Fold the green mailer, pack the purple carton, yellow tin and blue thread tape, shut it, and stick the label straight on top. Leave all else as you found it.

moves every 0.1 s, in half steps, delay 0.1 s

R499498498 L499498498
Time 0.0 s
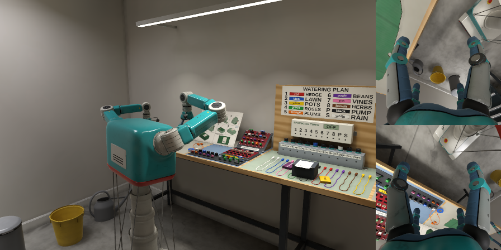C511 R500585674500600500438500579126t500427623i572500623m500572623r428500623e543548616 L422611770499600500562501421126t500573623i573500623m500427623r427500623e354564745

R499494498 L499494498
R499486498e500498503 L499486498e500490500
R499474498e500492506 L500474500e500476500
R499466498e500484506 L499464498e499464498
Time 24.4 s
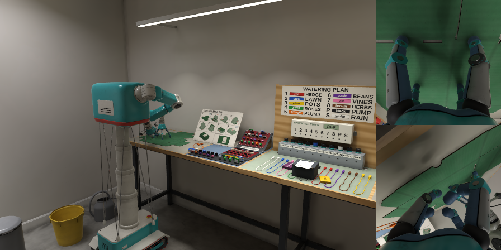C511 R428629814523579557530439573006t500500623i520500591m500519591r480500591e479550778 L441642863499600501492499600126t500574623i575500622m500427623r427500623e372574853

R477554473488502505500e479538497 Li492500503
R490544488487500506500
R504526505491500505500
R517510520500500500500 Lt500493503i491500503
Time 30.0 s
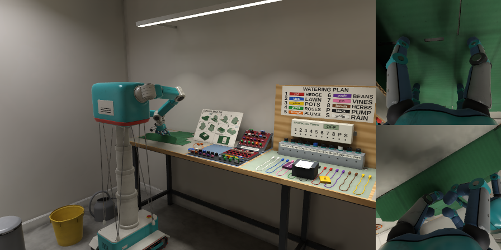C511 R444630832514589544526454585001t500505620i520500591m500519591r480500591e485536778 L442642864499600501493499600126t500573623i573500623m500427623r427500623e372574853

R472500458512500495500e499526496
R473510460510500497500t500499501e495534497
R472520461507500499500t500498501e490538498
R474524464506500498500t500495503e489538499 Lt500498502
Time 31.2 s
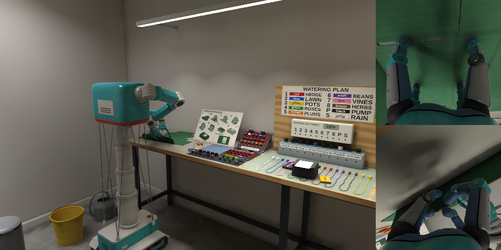C511 R434633818518582555524443578006t500500623i520500591m500519591r480500591e483546777 L442642864499600501493499600126t500573623i573500623m500427623r427500623e372574853

R503500503
hold
hold
hold
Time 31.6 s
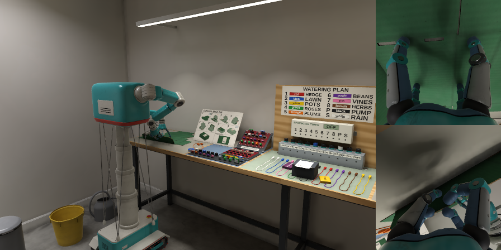C511 R434633818518582555524443578006t500500623i520500591m500519591r480500591e483546777 L442642864499600501493499600126t500573623i573500623m500427623r427500623e372574853

R526488462496486495500
R552478426491474492500e552452468
R577480423489472491500e561438458
R592488439489472491500e558436450
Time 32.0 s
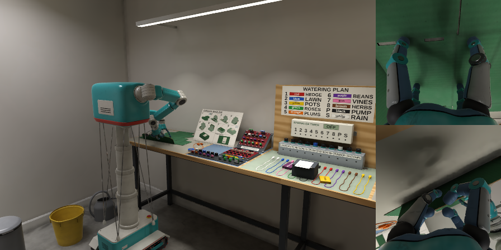C511 R440631810515583554515444582006t500500623i520500591m500519591r480500591e489541773 L442642864499600501493499600126t500573623i573500623m500427623r427500623e372574853

R602498449489472491500e567456424
R600506456491474492500e573482398 Lt500497501
R586514462493478492500e559502399
R567516479495482494500e537508423
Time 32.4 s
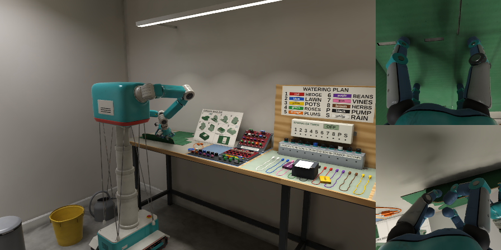C511 R461630798510586550493450586006t500500623i520500591m500519591r480500591e504531756 L442642864499600501493499600126t500573623i573500623m500427623r427500623e372574853

R520512511496490495500e512518471
R483504538497496497500e488512526
R486492549493492498500e478486548
R509480550489486499500e479452547 Li491500503m500499499
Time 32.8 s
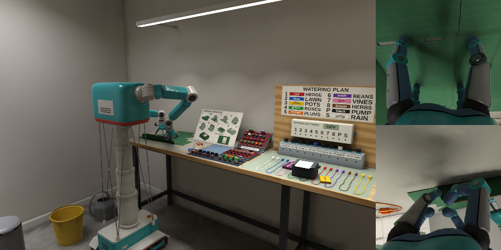C511 R467633799509587549483453587006t500500623i520500591m500519591r480500591e507533750 L442642864499600501493499600126t500573623i573500623m500427623r427500623e372574853

R519476550485480497500e469432556
R514476554482474497500e454426569 Le491516489
R503476558480472496500t500501499e444434572
R491480558480474496500e435450572
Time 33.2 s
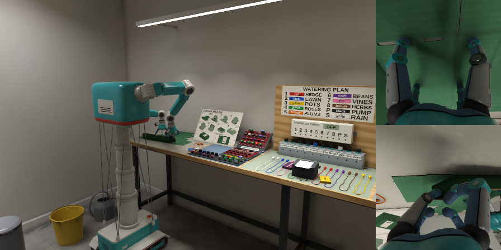C511 R469629810504592540468464588007t500499624i520500591m500519591r480500591e500520762 L442642864499600501493499600126t500573623i573500623m500427623r427500623e372574853

R480484554480474496500t500502498e425454570
R469488550483472496500e418466568
R460492542488472495500t500503498e429480553 Lm500500501
R455498534490472495500e453502535
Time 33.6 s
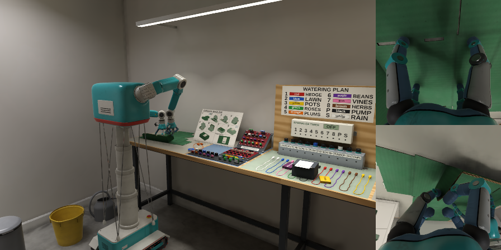C511 R465626821501596526449478583007t500499623i520500591m500519591r480500591e484510777 L442642864499600501493499600126t500573623i573500623m500427623r427500623e372574853

R452508518493470498500e477520520
R448512507496468498500e489526512
R448516495497470497500e498530507
R458514488497476497500t500501500e504528502
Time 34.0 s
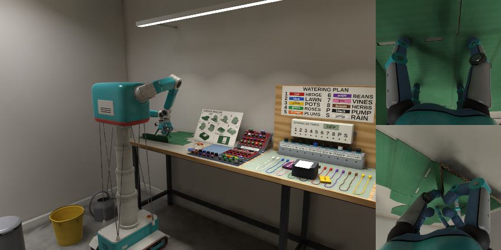C511 R454627825498598521431483570005t500501622i520500591m500519591r480500591e478512783 L442642864499600501493499600126t500573623i573500623m500427623r427500623e372574853

R496502498500498500500e528522484
R536488508501520502500e542512472
R559482504503532503500e544500468 Lt500497502
R562486492504534505500t500499501e539496469
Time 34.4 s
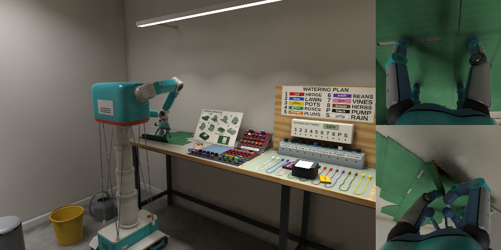C511 R452628825498598521429484568004t500501622i520500591m500519591r480500591e482517780 L442642864499600501493499600126t500573623i573500623m500427623r427500623e372574853

R558492479505532506500
R552496468507528505500 Lt500497501
R547492460508520503500
R547490462508516503500
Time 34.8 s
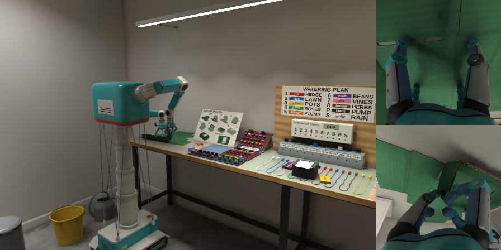C511 R465626821500597525448479582005t500500623i520500591m500519591r480500591e492516772 L442642864499600501493499600126t500573624i573500623m500427623r427500623e372574853

R560500499508516506500e537512455
R571514539506518510500e526538469
R576520558506518513500e517546480 Lt500497501i490500504m500500499
R579520558506520513500e508548491
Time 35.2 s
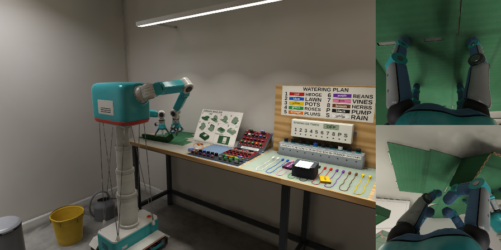C511 R478626820499595531460471587006t500500623i520500591m500519591r480500591e501519762 L442642864499600501493499600126t500573623i573500623m500427623r427500623e372574853

R576518558505520512500
R574518558506518510500 Lm500501500
R563516549505514509500
R547516536504510507500
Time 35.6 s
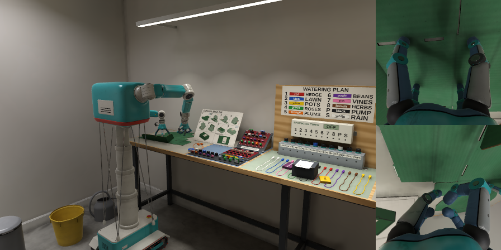C511 R494631833495594535477465591006t500500623i520500591m500519591r480500591e502532760 L442642864499600501493499600126t500573623i573500623m500427622r427500623e372574853

R522532523503506503500
R502550511 Lm500501501
R492546509
R491530511
